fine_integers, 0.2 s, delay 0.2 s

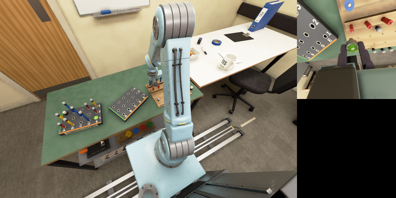R 488 -105 125, 1 -1 -100, 1 -100 1, 26. Camera 6 154 698, 52 -25 -81, -43 -90 0
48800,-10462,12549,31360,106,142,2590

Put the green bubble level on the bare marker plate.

48417,-1821,10456,31380,122,125,0
